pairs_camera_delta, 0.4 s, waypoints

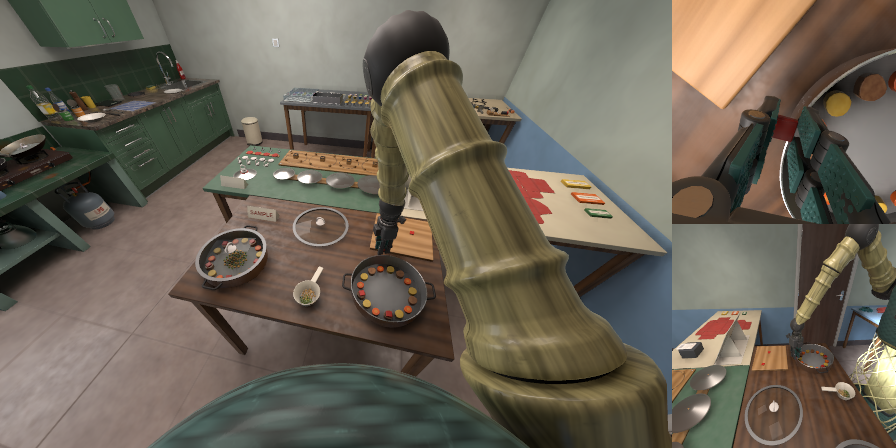R 193 98 925, 1 72 69, 19 68 -71, 20. Camera 803, 0 -72 -69

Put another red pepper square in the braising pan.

position x=-33 y=+47 z=-35 rotation rx=-0.3 ry=-11.0 rz=-10.3 grip=-3
